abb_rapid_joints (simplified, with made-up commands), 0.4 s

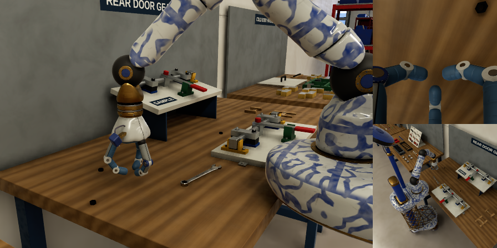R joints -26 44 4 93 -4 43 42, 506 244 46, 0 0 -100, 99 -17 0, 24, tips 0 -20 133, 18 10 133, -17 10 133. Torso joints 578. Base. Camera -4 796 376, 52 -81 -26, -84 -54 0
MoveAbsJ [-25.7,43.6,4.2,93.0,-4.4,43.3,41.7], v10, fine, tool0;
g_MoveTo 24.1;
Set_thumb [0.0,-19.8,133.0];
Set_index [17.8,9.6,133.3];
Set_middle [-17.2,10.5,132.9];
Set_torso [578.4];
Set_base [0.0,0.0,0.0];

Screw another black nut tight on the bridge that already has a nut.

MoveAbsJ [-29.6,55.0,9.2,72.5,-9.3,52.5,28.9], v300, fine, tool0;
Set_index [17.5,9.6,133.2];
Set_middle [-16.9,11.1,132.9];
